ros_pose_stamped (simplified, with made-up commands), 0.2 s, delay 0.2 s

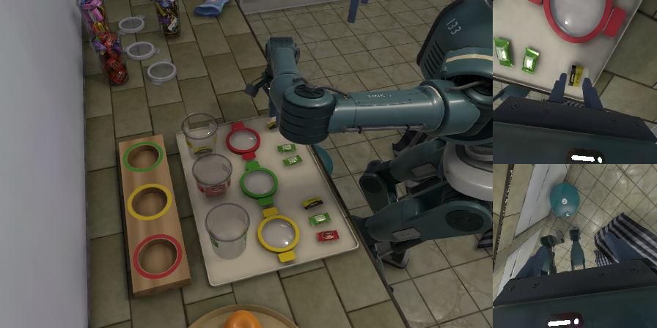R 371 -190 194, 0 0 -100, 0 -100 0, 110. L 445 180 38, -1 1 -100, 77 -63 -1, 31. Base. Camera 146 897 772, 31 -56 -77, -88 -48 0
right_pose: {position: {x: 0.3709, y: -0.1898, z: 0.1936}, orientation: {x: -1.000, y: 0.000, z: 0.000, w: 0.000}}
right_gripper: {position: 0.1100}
left_pose: {position: {x: 0.4453, y: 0.1797, z: 0.0381}, orientation: {x: -0.904, y: -0.428, z: 0.004, w: 0.005}}
left_gripper: {position: 0.0311}
base: {forward: 0.0000, left: 0.0000, turn_left: 0.000}

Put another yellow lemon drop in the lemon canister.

right_pose: {position: {x: 0.3709, y: -0.1897, z: 0.1936}, orientation: {x: -1.000, y: 0.000, z: 0.000, w: 0.000}}
left_pose: {position: {x: 0.4451, y: 0.1797, z: 0.0274}, orientation: {x: -0.904, y: -0.427, z: 0.004, w: 0.005}}
left_gripper: {position: 0.0351}
base: {forward: 0.0000, left: -0.0001, turn_left: 0.000}
